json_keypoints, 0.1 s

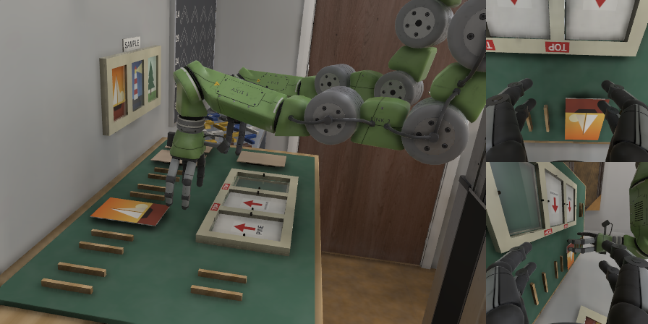R 533 -200 145, 0 90 -43, 0 43 90, 108, tips 18 -62 147, 18 62 147, -18 62 147, -18 -61 147. L 593 45 72, 5 0 -100, 1 100 0, 107, tips 18 61 147, 18 -61 147, -18 -60 147, -18 61 146. Base. Camera 352 924 489, 12 -93 -35, -99 -15 7
{"right": {"points": [533.1, -308.2, 197.5, 532.7, -227.8, 87.8, 533.0, -172.3, 203.1], "thumb": [18.4, -62.0, 147.1], "index": [18.4, 61.9, 146.7], "middle": [-18.4, 61.7, 146.8], "ring": [-18.4, -61.3, 146.9]}, "left": {"points": [587.4, 45.7, 191.9, 593.9, 108.4, 71.8, 592.8, -18.1, 72.3], "thumb": [18.4, 61.3, 147.0], "index": [18.4, -61.2, 146.5], "middle": [-18.4, -60.3, 147.1], "ring": [-18.4, 60.7, 146.2]}, "base": [0.0, 0.0, 0.000]}

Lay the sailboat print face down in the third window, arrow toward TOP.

{"right": {"points": [533.3, -308.3, 197.4, 532.8, -227.8, 87.8, 533.0, -172.5, 203.0], "thumb": [18.4, -61.6, 147.1], "index": [18.4, 61.3, 146.4], "middle": [-18.4, 61.8, 146.7], "ring": [-18.4, -61.6, 146.8]}, "left": {"points": [621.7, 69.7, 193.0, 625.6, 132.7, 72.9, 624.6, 6.2, 73.2], "thumb": [18.4, 61.2, 147.0], "index": [18.4, -61.5, 146.5], "middle": [-18.4, -60.6, 147.1], "ring": [-18.4, 60.5, 146.3]}, "base": [0.1, 0.0, 0.000]}
